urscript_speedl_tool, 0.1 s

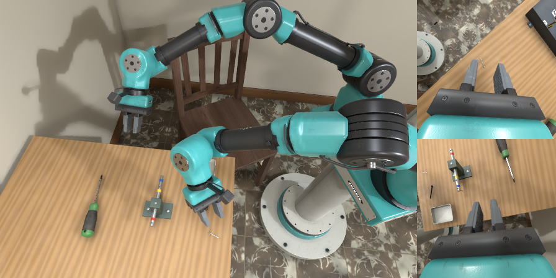R -199 652 459, -11 73 -68, -99 0 16, 18. L 45 707 210, 32 75 -58, -85 -5 -53, 34. Camera 824, 4 84 55, 100 -5 0

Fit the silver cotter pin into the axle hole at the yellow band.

speedl(in_tool([0.000, 0.000, 0.000, 0.00, 0.00, 0.00]), a=5) # right
rq_move(206) # right
speedl(in_tool([-0.028, 0.022, 0.048, 0.50, 0.03, -0.50]), a=5) # left
rq_move(164) # left
